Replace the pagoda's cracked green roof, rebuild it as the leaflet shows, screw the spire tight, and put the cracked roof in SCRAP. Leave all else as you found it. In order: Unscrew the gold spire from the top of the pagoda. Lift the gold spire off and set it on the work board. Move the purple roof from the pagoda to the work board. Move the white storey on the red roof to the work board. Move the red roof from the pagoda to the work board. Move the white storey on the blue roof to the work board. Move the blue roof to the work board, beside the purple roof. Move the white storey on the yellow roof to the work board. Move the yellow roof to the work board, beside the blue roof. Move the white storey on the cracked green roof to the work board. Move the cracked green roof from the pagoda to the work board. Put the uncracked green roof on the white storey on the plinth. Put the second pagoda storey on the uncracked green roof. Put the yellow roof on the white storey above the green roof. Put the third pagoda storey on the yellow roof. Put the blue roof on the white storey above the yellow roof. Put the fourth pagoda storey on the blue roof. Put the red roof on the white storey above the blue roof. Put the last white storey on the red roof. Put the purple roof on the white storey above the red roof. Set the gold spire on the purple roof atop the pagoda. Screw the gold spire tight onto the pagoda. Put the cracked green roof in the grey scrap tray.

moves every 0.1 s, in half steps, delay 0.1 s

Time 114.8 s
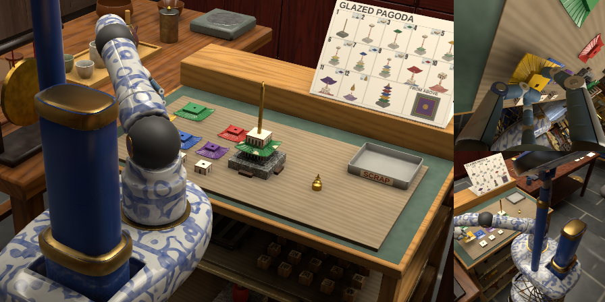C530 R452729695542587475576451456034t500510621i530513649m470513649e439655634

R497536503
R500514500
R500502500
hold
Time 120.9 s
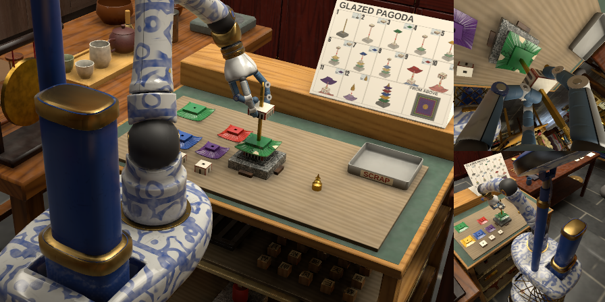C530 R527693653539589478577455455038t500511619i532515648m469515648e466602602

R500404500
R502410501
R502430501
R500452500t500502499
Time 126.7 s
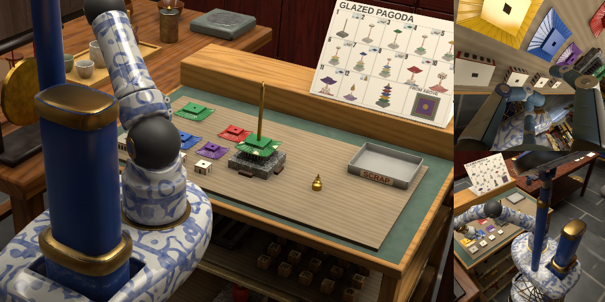C530 R460722670541589477577454456054t500516616i539522647m461522646e438622616

R600482485
R600482485500502500500
R600482485
R601482483
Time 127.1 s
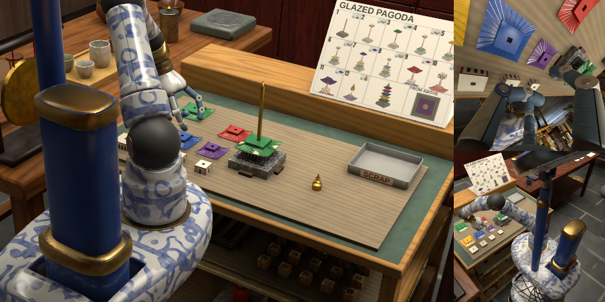C530 R486718667540589477577454455054t500516616i539522647m461522646e450616615

R599484482502500501500
R599490476
R595496465500500500500
R589504457
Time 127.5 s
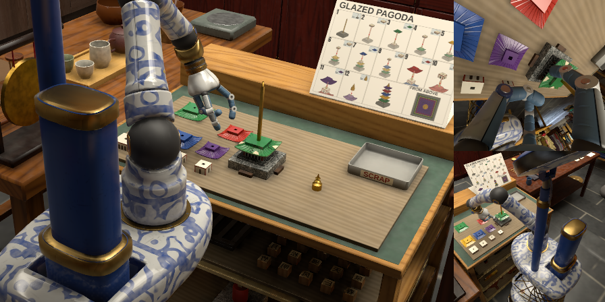C530 R505715664539589477577455455054t500516616i539522647m461522646e457613615

R580516455e539494497
R568526460
R545532472
R523532485
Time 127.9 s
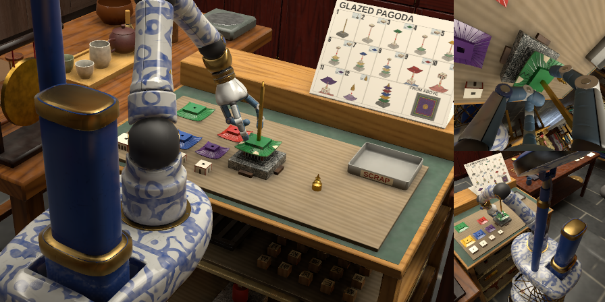C530 R523719655539589477577455455054t500516616i539522647m461522646e466612615

R508520494
hold
hold
hold
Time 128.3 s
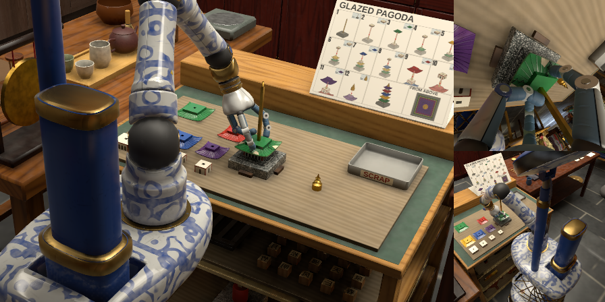C530 R526723653539589477577454455054t500516616i539522647m461522646e467614616

Ri490495500m510494500
Ri489494500m510494501
Ri489494500m510494501
Ri489493499m510494500
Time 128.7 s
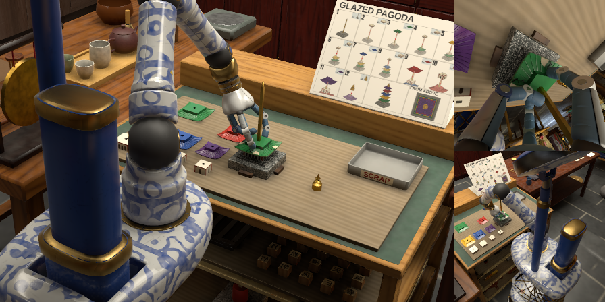C530 R526723653540589477577454455046t500515616i534520648m466519648e467614616

Ri488493499m512494499
hold
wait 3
R503500500
R504490498
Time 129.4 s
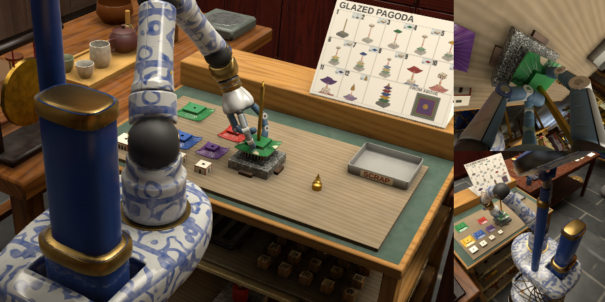C530 R526722653540589477577454455044t500516616i533518649m467518649e467614616

R504466498
R501438498
R500416500
R499406502
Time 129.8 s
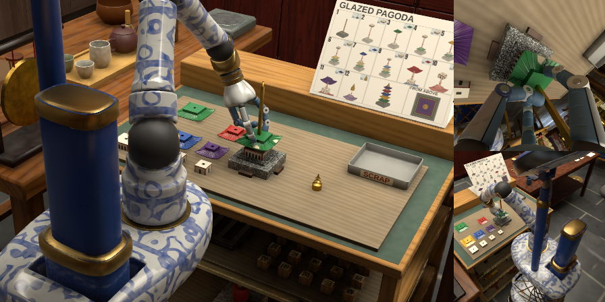C530 R527713653540589478577455455042t500516616i533514649m467515649e467608610

R500402500
R500400500
R499400502
R500402503
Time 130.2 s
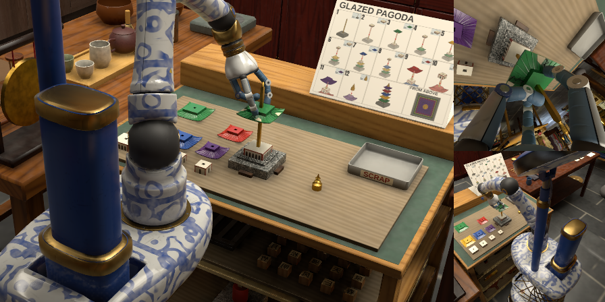C530 R527691653539589478577455455042t500515616i533514649m468515649e467601600

R502404501
R500408500
R500426500
R500450500
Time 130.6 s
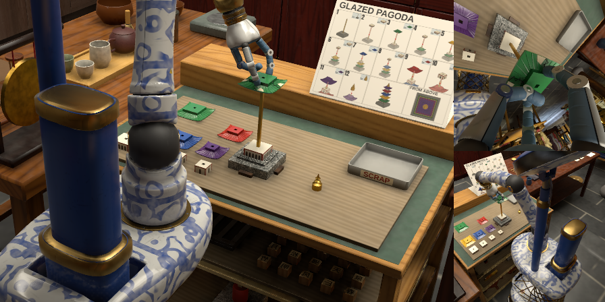C530 R527671653539589478577455455042t500516616i533514649m467515649e468598594

R502476501
R502492501
hold
hold
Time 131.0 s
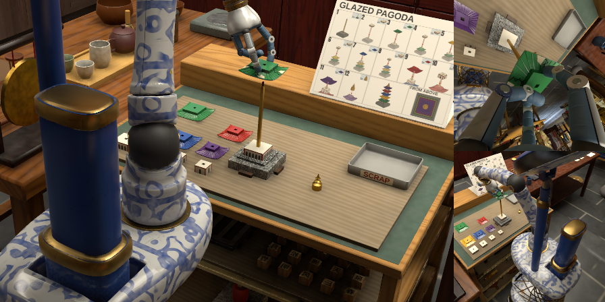C530 R527666653539589478577455455042t500516616i533514649m467515649e468598594

R517498486
R539496473
R563494457
R578494445498502499500
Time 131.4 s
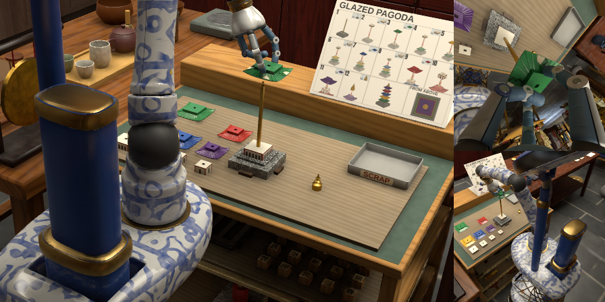C530 R531666650539589477577455455042t500516616i533514649m467514649e470597593

R587492440
R590492437
R590494437497500500500
R589498439
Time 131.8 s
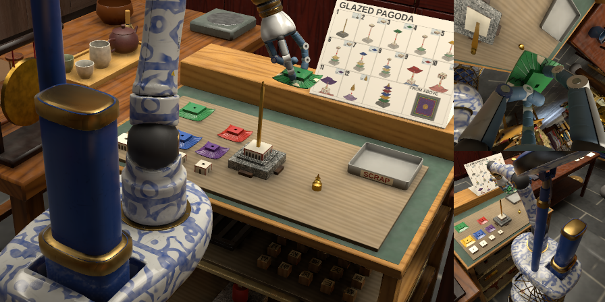C530 R553665636539589476577454455042t500516616i533514649m467514649e477596590

R586512442498502499500
R583528442
R575550449
R563570457
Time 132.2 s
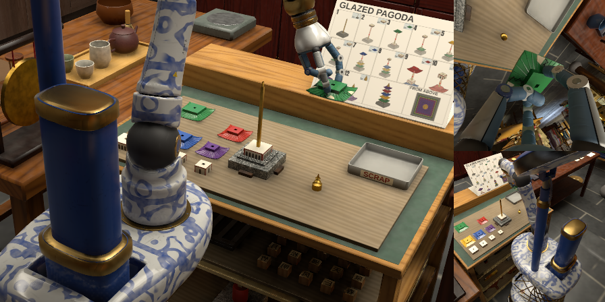C530 R570668625539589475576454454042t500516616i533514649m467514649e482598591

R546586468
R535598474
R530602481
R526604482
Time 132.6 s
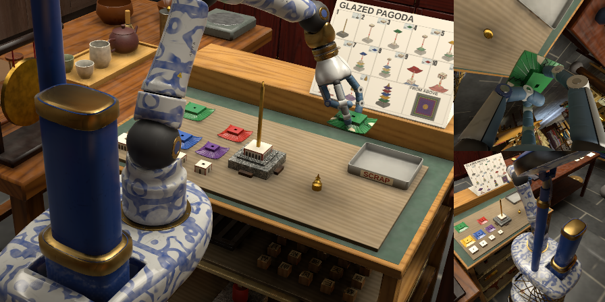C530 R582686617539588474576453455042t500516616i533514649m467514649e490603597

R521604484
R521604484
R524604484
R523604485
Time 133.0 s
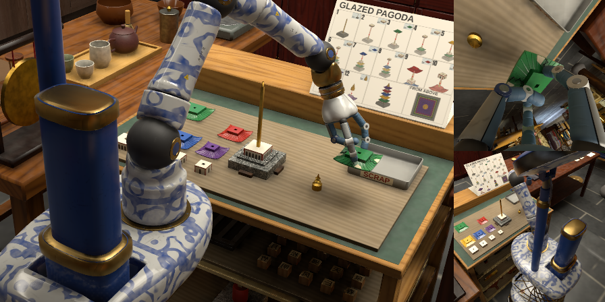C530 R588712613539588474576453455042t500516616i533514649m467514649e501614607

R518600489
R512590492
R505566497
R500542500
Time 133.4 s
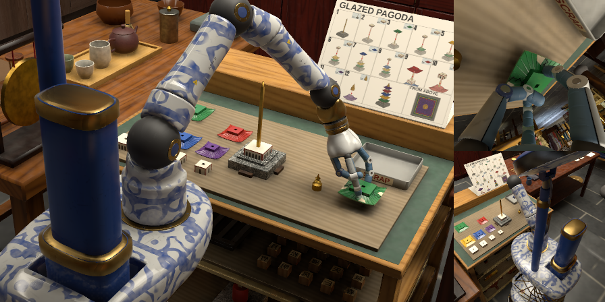C530 R592731610539588474576453455042t500516616i533514649m467514649e508623612

R497520500
hold
hold
Ri508504500m492504500
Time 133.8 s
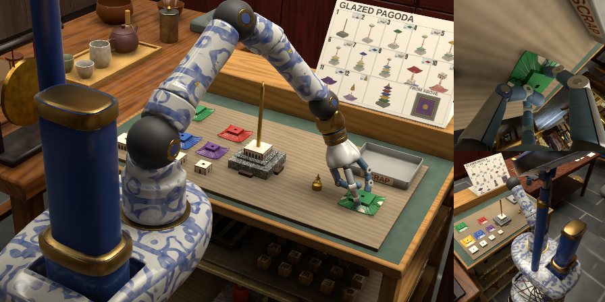C530 R593736610540588475575453455042t500516616i533515649m467515649e509626613

Ri512507500m488507500
Ri513507500m488507500
Ri510506499m493505499
Ri500502499m501502499
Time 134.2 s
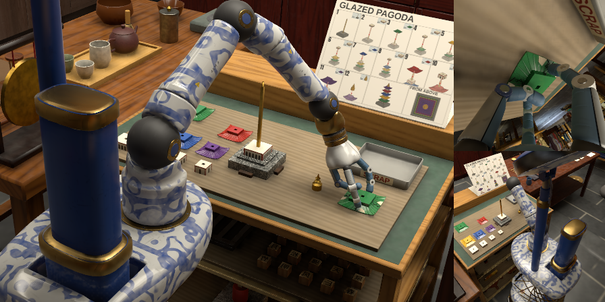C530 R593737610540588475576453455056t500516616i542520649m458520649e509626613

Ri495500498m504501498
hold
Ri496500499m503500499
hold
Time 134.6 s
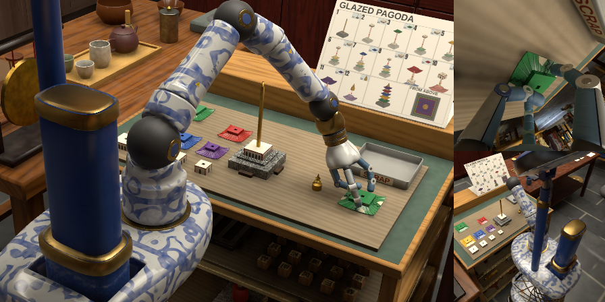C530 R592737610540588475576453455055t500516616i540522647m460522647e509626613

hold
hold
R500480500
R499454502
R491428511m500501500
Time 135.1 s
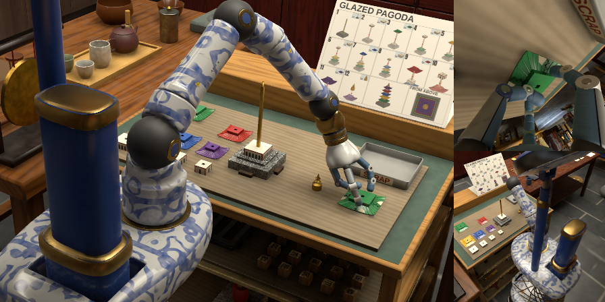C530 R592734610540588475576453455055t500516616i539523647m461522647e508623612

R482412521
R471410534
R462414544
R459416549
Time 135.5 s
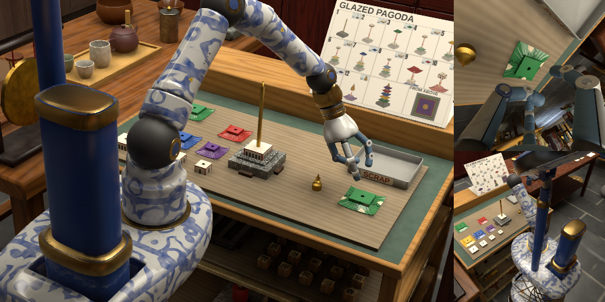C530 R588718615540588475576453455055t500516616i539523647m461523647e501615609

R457416550
R457416550
R456418552
R456418552
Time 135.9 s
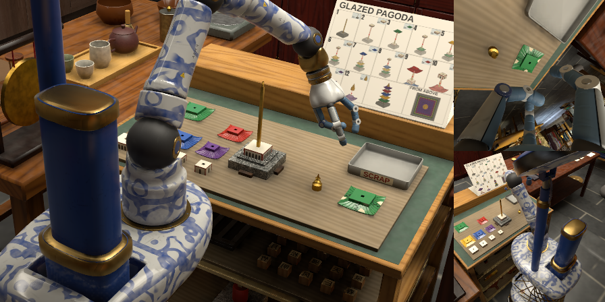C530 R577697627540588475576453455055t500516616i539523647m461523647e488606604

R455420553
R451424558
R448430564
R446440567
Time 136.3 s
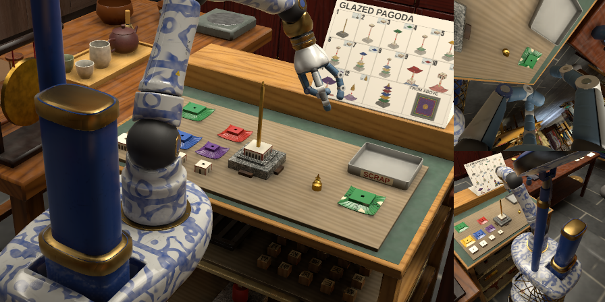C530 R568681637540588475576453454055t500515616i539523647m461523647e483604602

R440450570
R437460575
R435468579
R434478581
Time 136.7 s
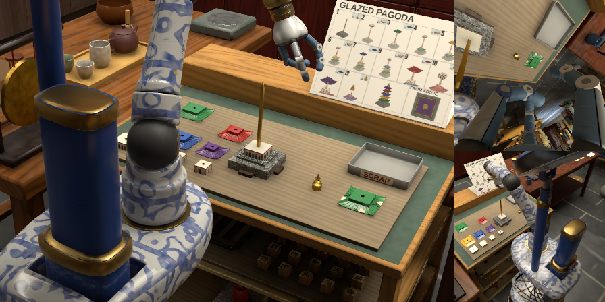C530 R553669654540588475576453455055t500516616i539523647m461523647e477606607

R431488581
R431498581
R431506581
R431516581
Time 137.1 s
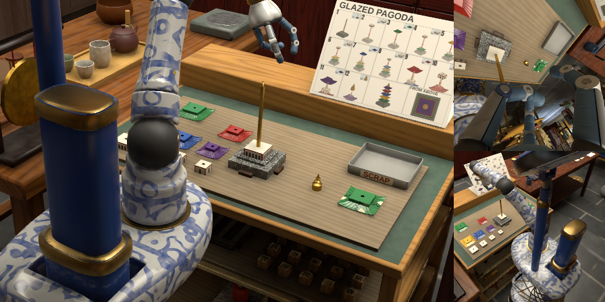C530 R539666669539588475576453455055t500516616i539523647m461523647e474612614

R432524576
R435532571500492500500
R437538565502480501500
R441544557502462501500
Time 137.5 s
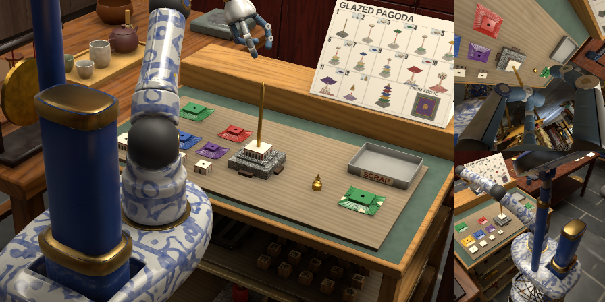C530 R524671686540588475577453457055t500516616i539523647m461523647e472623624

R446550551502446501500
R448556545502440501500
R448562543502438501500
R449568541502436501500
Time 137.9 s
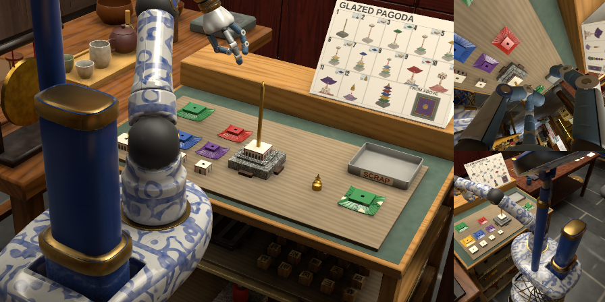C530 R511682698545589491588454486055t500516616i539523647m461523647e464623624

R449574541502436501500
R449578541503438503500
R449580541503438503500
R452580541502436501500
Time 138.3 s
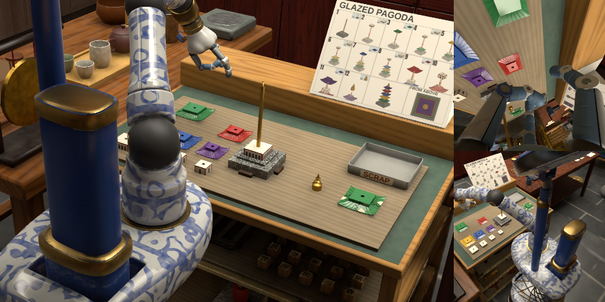C530 R498701709543589515583454532055t500516616i539523647m461523647e459622622

R452578541502436501500
R452578541503438503500
R455576538502440501500
R464560530502452501500
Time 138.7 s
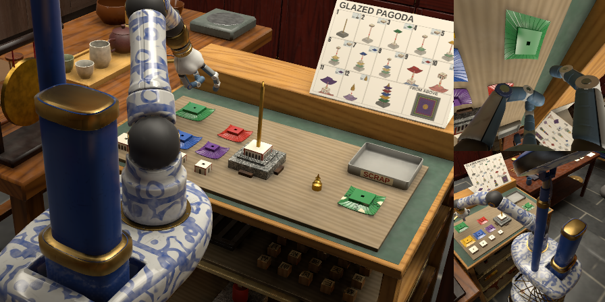C530 R488716717533589531563454562055t500516616i539523647m461523647e460625625

R476542519502466501500
R489520509502480501500
hold
hold
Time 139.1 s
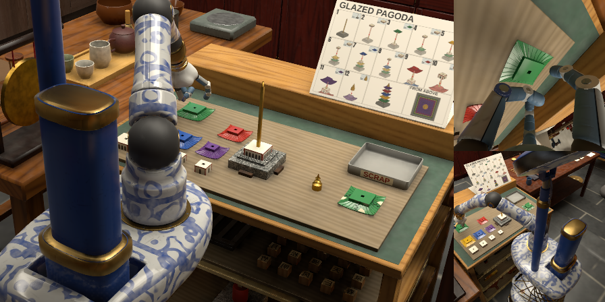C530 R482726722524589539545454577055t500516616i539523647m461523647e463628628

hold
R498512499
R500524497
R500536497
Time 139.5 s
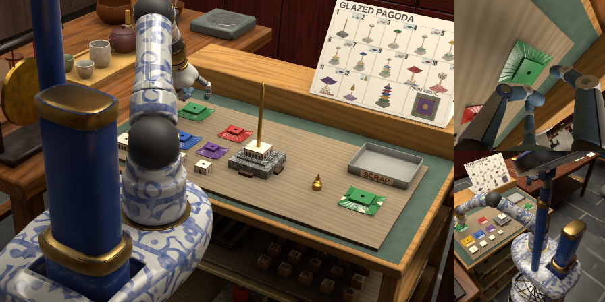C530 R482727722523589539545454577055t500516616i539523647m461523647e463629628

R500542497
R500538497
R500528500
R501516498
